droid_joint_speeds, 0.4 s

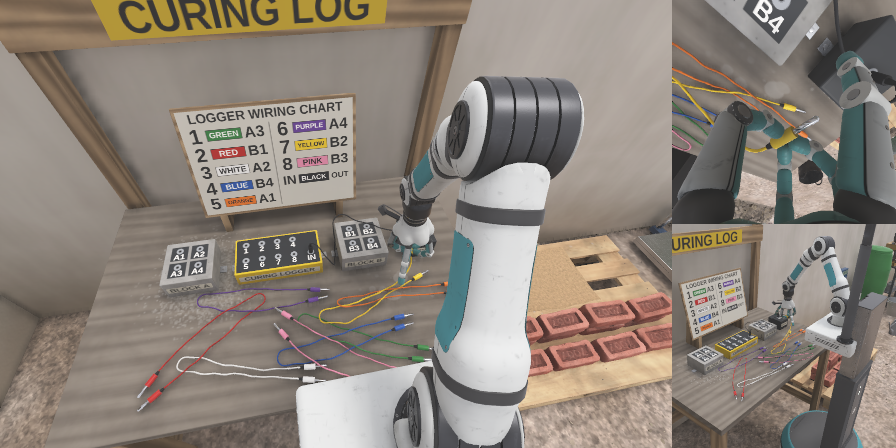R joints 14 29 118 -11 31 100, 507 -135 141, 1 -11 -99, -24 -96 10, 11, tips 0 -14 132, 90 -30 145, 7 11 131, -8 12 132, -100 -32 140. Torso joints 804. Base. Camera 19 172 896, 63 -12 -76, -18 -98 0

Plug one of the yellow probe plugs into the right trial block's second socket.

[-0.12, -0.05, 0.02, -0.52, 0.06, -0.76, 1.00, 0.000, 0.000, 0.000, 0.000, 0.000, 0.000, 0.000, 0.000, 0.000, 0.000, 0.000, 0.000, 0.000, 0.000, 0.000, 0.000, 0.000, 0.000, 0.000]
